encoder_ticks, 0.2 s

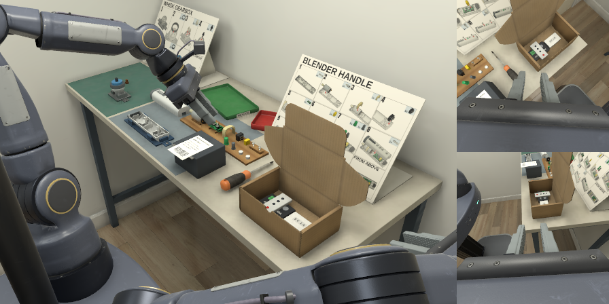R joints 47 38 25 67 25 95 67, 493 -330 225, 4 89 -45, 100 -5 -1, 26. L joints 23 1 27 108 5 44 131, 461 175 274, 44 -40 -81, -71 -71 -4, 26. Torso joints 527. Base. Camera -49 -554 766, 50 66 -56, 78 -62 -3
2579,2479,2333,2805,2327,3129,2808,26,2309,2064,2355,3278,2100,2552,3537,26,527,0,0,2048

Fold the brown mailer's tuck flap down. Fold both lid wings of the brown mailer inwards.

2526,2491,2342,2802,2346,3090,2846,26,2338,2168,2345,3193,2155,2584,3360,26,527,0,0,2048
